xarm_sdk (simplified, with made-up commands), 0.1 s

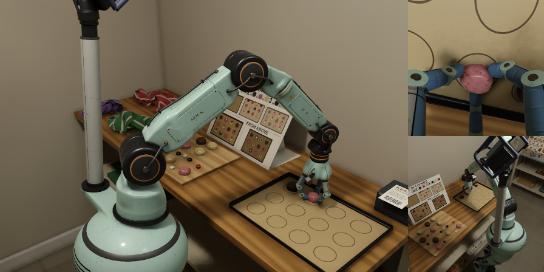R 509 -212 19, -1 1 -100, 21 98 1, 37, tips 0 -26 145, 23 13 145, -23 13 145. Base. Camera -448 -835 797, 55 71 -44, 78 -62 -2
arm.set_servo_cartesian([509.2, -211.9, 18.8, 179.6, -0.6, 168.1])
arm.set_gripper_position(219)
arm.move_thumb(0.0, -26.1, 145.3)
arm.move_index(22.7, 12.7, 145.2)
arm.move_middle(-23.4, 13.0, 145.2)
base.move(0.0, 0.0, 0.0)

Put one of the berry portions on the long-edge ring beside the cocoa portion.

arm.set_servo_cartesian([508.6, -211.2, 17.5, 179.7, -0.5, 168.1])
arm.set_gripper_position(131)
arm.move_thumb(0.0, -21.8, 143.9)
arm.move_index(17.6, 9.4, 143.3)
arm.move_middle(-18.0, 9.2, 143.3)
base.move(-0.1, -0.1, 0.0)
